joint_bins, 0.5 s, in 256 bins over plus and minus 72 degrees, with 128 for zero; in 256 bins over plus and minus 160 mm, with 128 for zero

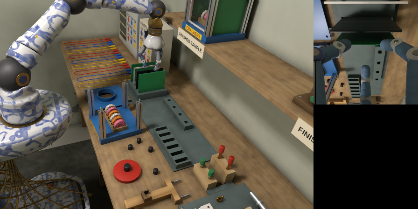R joints -36 51 -50 66 37 79 20, 622 99 174, 0 0 -100, 86 -50 0, 55, tips 0 -35 147, 31 18 146, -31 17 147. Torso joints 471. Base. Camera 168 -888 737, 36 72 -59, 91 -40 7

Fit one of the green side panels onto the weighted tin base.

127 132 127 131 132 123 126 72 128 134 128 123 126 128 134 124 128 128 128 128 128
